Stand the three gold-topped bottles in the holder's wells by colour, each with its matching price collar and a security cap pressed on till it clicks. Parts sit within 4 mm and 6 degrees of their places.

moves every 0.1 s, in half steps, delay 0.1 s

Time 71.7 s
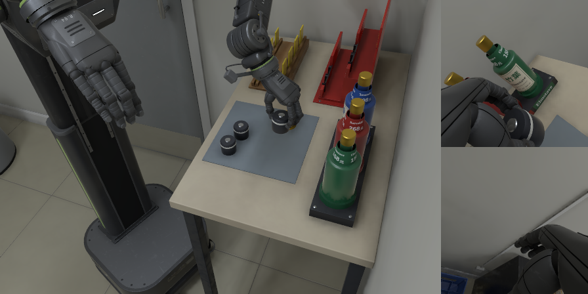C546 R455586355500600500572500430081t513490603i518589604m503590605r489590602l476588586e362548369 L521665424500600500421500561034t513486604i520440605m506439605r492466549l482467545e510597510

L570400438e500454441
L571404433
L574412427t503459484r500499499l500499499
L576424421
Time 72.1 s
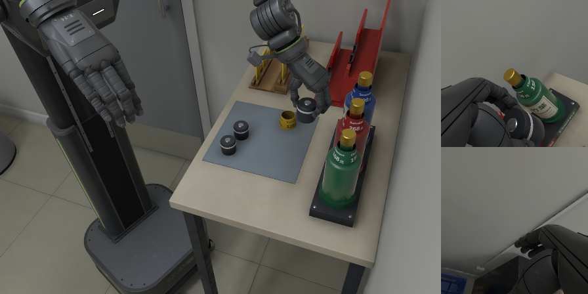C546 R455586355500600500572500430081t513490603i518589604m503590605r489590602l476588586e362548369 L535646411500600500421499561034t513486604i520440605m506439605r492465548l482466543e510588499

L573452417500500498500
L563482418
L542510441
L522524469
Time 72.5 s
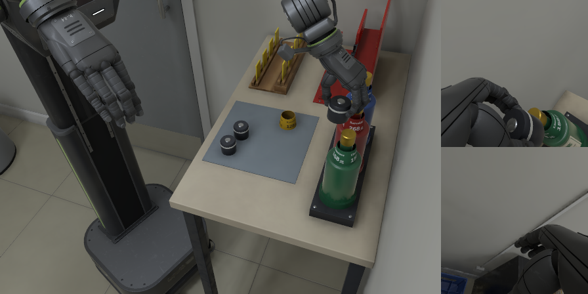C546 R455586355500600500572500430081t513490603i518589604m503590605r489590602l476588586e362548369 L546638399499600501421499561034t512487604i520440605m506439605r492464547l482465543e506587486

L507522489
hold
L499504504
hold
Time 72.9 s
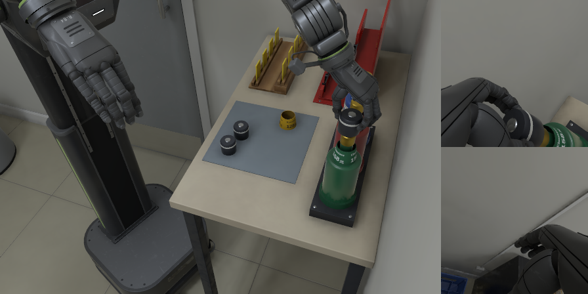C546 R455586355500600500572500430081t513490603i518589604m503590605r489590602l476588586e361548369 L549641394500600500421500561034t512487604i520440605m506439605r492464547l482465543e504590480

hold
hold
L498510502
L500520502
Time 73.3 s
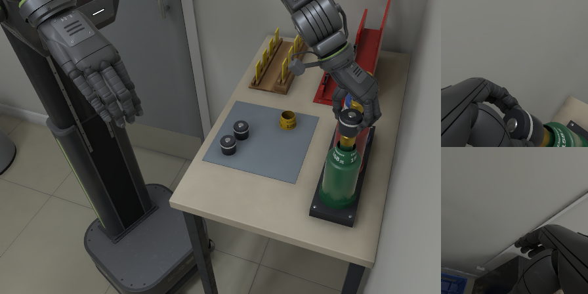C546 R455586355500600500572500430081t513490603i518589604m503590605r489590602l476588586e361548369 L549642394500600500421500561034t512487604i520440605m506439605r492464547l482465543e504590480

L500532502
L500540502
L498542502
L498538502e492514489
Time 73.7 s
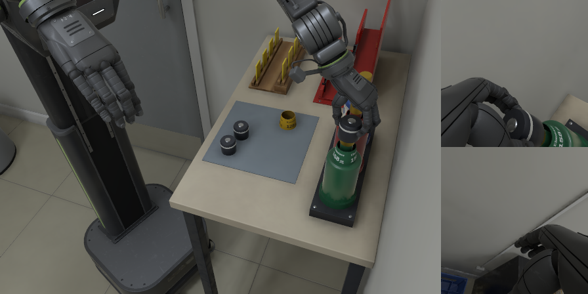C546 R455586355500600500572500430081t513490603i518589604m503590605r489590602l476588586e361548369 L550648394500600500421500561034t512487604i520440605m506439605r492464547l482465543e504594479

L496534503
L498530502
L499536504t505459484i498519494
L499542504i498520493m499520492
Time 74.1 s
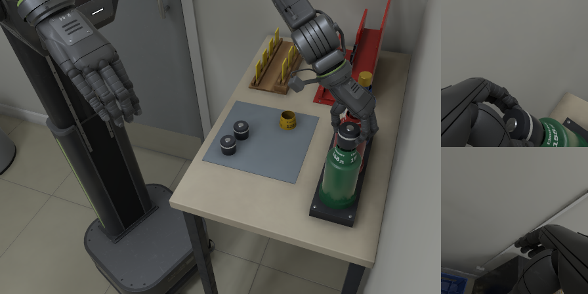C546 R454586355500600500572500430081t513490603i518589604m503590605r489590602l476588586e361547369 L550651394501600500421501561034t512487604i520440605m506440604r492464547l482465543e503594478

L500540502
L500536502t503468491i498515496m499516495
L500518502t501488498i499505499m499506499
L501500504t499500500i500499501m500500501
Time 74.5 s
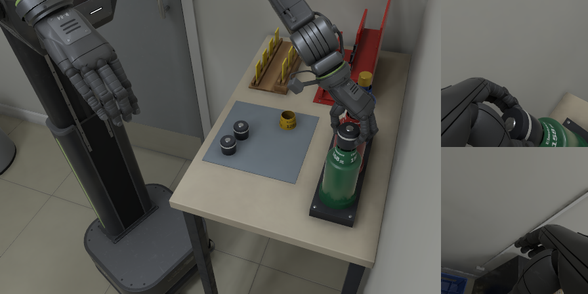C546 R454586355500600500572500430081t513490603i518589604m503590605r489590602l476588586e362548369 L550651394501600499421502561034t512487604i520441604m506440604r492464547l482465543e503595477

L501496504t500501500i500498501m501499501
L499494504t500501500i500498500m501498500
Lt500501500i500497500m500497500
L495492507t500503499i500494500m500494500r500501501l500500501
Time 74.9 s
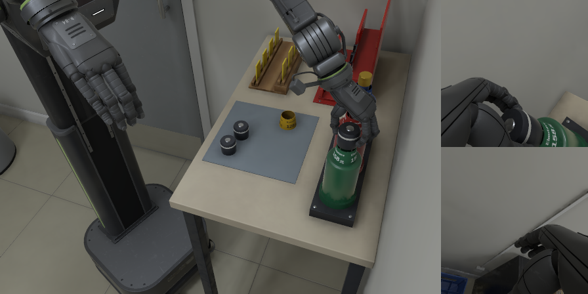C546 R455587354500600500572501430081t513490603i518589604m503590605r489590602l476588586e362548369 L550652393500600501421500561040t512491604i520439605m506438604r492464547l482465543e503595478

Lt500504500i500493500m500493501r500502503l501502502
Lt500502500m500495501r500501505l500501503
Lt500499501r500501504l501502504
L498498502t500499500i500497500m499497500l500501505
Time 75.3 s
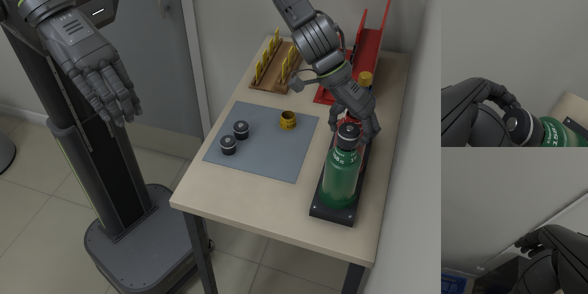C546 R455586355500600500572500430081t513490603i518589604m503590605r489590602l476588586e361547369 L550651394500600500421500561050t512494604i520432605m506431605r492466550l482467544e503594478

L498486502r500500502
L497468505r500500502
L492438513
L486420526500502500500r500500502
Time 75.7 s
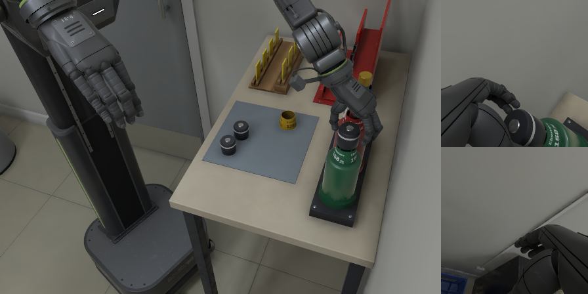C546 R455586355500600500572500430081t513490603i518589604m503590605r489590602l476588586e361547369 L550649394500600500421500561051t512493604i520429605m505428605r492466553l482468549e504593479

L468434557500504500500e525460573
L446468589500506500500e531470607
L428508607500508502500e529488619
L419538611500508502500
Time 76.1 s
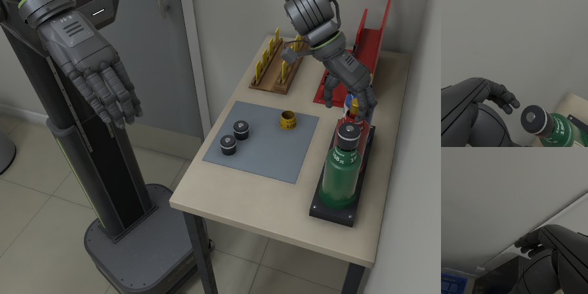C546 R455586354500600500572500430081t513490603i518589604m503590605r489590602l476588586e361548369 L546639401501600500422501562052t512493604i520429605m505428605r492466555l482468549e508587490

L416562603500508502500
L415576595500508502500
L415584587502508502500
L417588583502508502500e495532567
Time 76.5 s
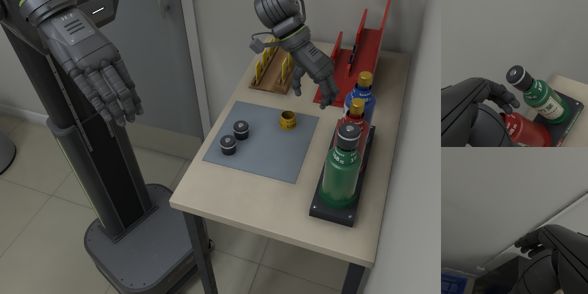C546 R455586355500600500572500430081t513490603i518589604m503590605r489590602l476588586e361547369 L532647419501600499425501566052t512493604i520429605m505428605r492466555l482468549e510589510

L419592580502506502500e493534562
L418594578500506502500e491534552
L420594578500506502500
L420594576500508502500
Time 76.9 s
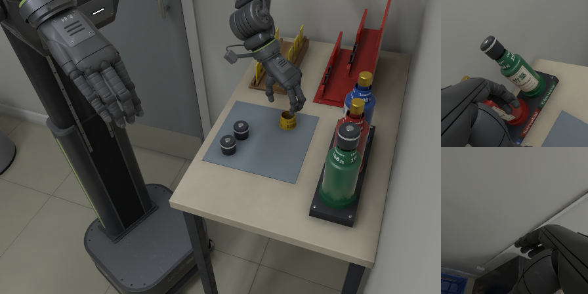C546 R455586355500600500572500430081t513490603i518589604m503590605r489590602l476588586e362547369 L519662432501600500427501569052t512493604i520429605m505428605r492466555l482468549e509595521

L420594576500508502500
L420594574500506502500
L425590571500506502500
L432582564500506500500
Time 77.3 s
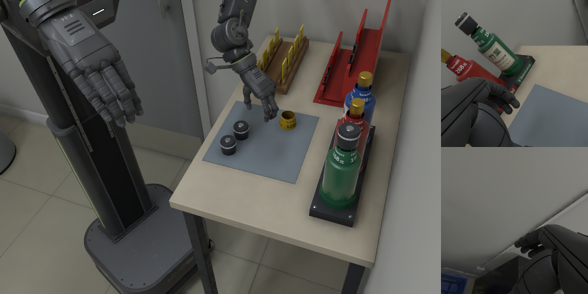C546 R455586355500600500572500430081t513490603i518589604m503590605r489590602l476588586e362548369 L505679445500600500430500572052t512493604i520429605m505428605r492466555l482468549e507603529

L445564550
L461544536
L478522519e498506500
hold
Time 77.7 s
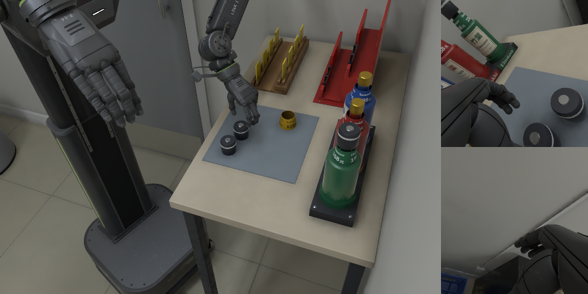C546 R455586355500600500572500430081t513490603i518589604m503590605r489590602l476588586e362548369 L496691455501600500432501573052t512493604i520429605m505428605r492466555l482468549e504609533

L496502503
hold
hold
hold
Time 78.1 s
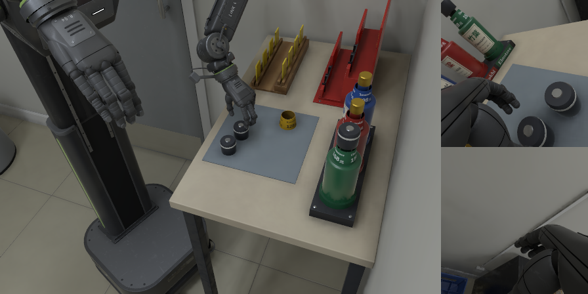C546 R455586355500600500572500430081t513490603i518589604m503590605r489590602l476588586e362548369 L495692456500600500432500573052t512493604i520429605m505428605r492466555l482468549e504609533

L498506502
L498516502
L498532502
L498544500t500496500i500503500m500503500
L498542500500502500500t500494500i500505500m500505500
